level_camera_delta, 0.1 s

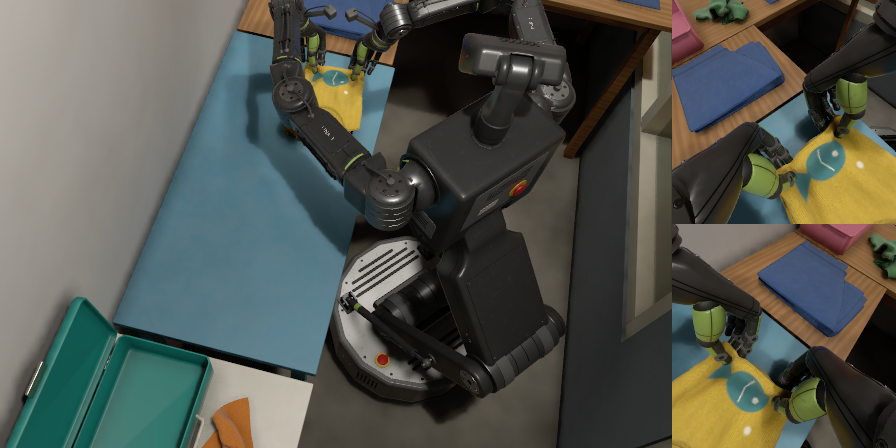R 142 1373 1162, -30 85 -42, -6 42 90, 8, tips 15 33 125, 21 55 126, 4 56 126, -12 56 122, -27 58 109. L 45 1372 1177, 13 86 -49, -39 -41 -82, 8, tips 15 -33 125, 21 -56 126, 4 -56 126, -12 -53 122, -28 -58 109. Base. Camera 2234, 6 89 46, 100 -7 0

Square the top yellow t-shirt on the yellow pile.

R499501499500500500492t500507500i500492499m500494500r500495500l500495500 L499500499500500500492t500494500i500507499m500505500r500506500l500505500
